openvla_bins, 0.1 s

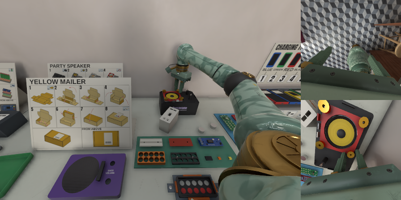R 171 -65 679, -1 83 56, -55 -47 69, 28. L -424 440 -112, 0 83 56, 20 -55 81, 110. Base. Head -44 34. Camera 1260, 0 -83 -56

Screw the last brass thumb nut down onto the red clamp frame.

128 128 128 129 124 126 65 128 128 128 128 128 128 255 128 128 128 128 128
